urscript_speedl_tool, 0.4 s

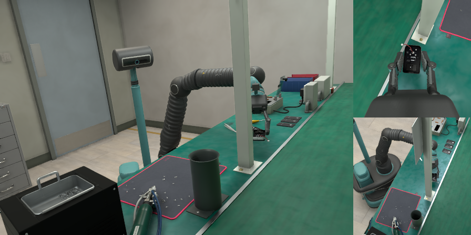R 249 326 887, -15 70 -70, -98 0 22, 43. Camera 1156, -3 27 96, 99 11 0

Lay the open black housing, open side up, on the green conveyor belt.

speedl(in_tool([0.024, -0.183, 0.048, 0.47, 0.00, -0.48]), a=5)
rq_move(159)
